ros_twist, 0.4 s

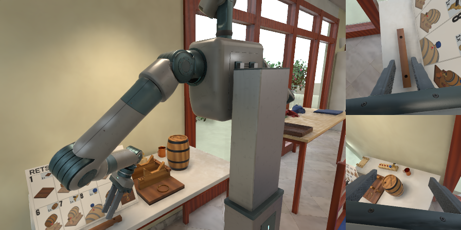R 410 -433 589, 60 54 -59, 36 -84 -40, 128. L 276 457 64, 0 51 -86, 100 0 1, 39. Base. Camera -463 671 636, 77 -60 -21, -62 -78 -3

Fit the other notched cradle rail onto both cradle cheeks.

right_twist: {linear: {x: 0.000, y: 0.000, z: 0.000}, angular: {x: 0.00, y: 0.00, z: 0.00}}
right_gripper: {position: 0.128}
left_twist: {linear: {x: 0.001, y: 0.055, z: -0.085}, angular: {x: 0.00, y: 0.02, z: -0.02}}
left_gripper: {position: 0.039}
cmd_vel: {linear: {x: 0.000, y: 0.000}, angular: {z: 0.000}}
